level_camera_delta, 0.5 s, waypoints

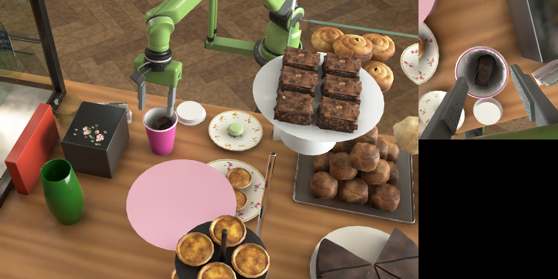R -110 956 938, -7 97 -22, -96 0 29, 65. Camera 1094, 2 75 66, 100 -3 0

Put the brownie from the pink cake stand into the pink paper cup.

R500508504506542497504
